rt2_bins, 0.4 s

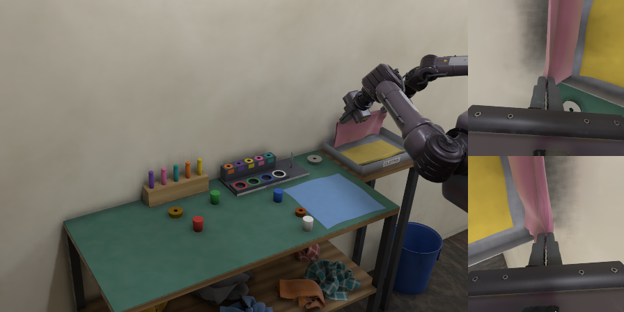R 728 -222 146, 60 3 -80, 80 5 60, 3. L 717 -11 146, 60 3 -80, -80 -4 -60, 2. Base. Camera -758 1285 1038, 76 -43 -49, -47 -88 4

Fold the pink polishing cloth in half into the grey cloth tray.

0 131 128 123 128 124 128 253 131 128 123 128 125 128 252 128 128 128
